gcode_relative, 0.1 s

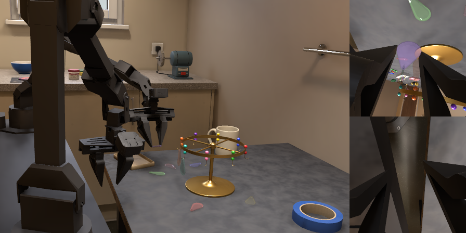R 215 -220 72, -6 1 -100, 99 14 -6, 38. L 401 -33 95, -1 -63 -78, 100 4 -4, 27. Camera 11 -1043 436, 39 89 -23, 92 -40 5

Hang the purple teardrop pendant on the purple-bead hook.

T2 G91 G1 X19.5 Y3.0 Z8.0 A-3.6 B-2.0 C1.1 S26.3
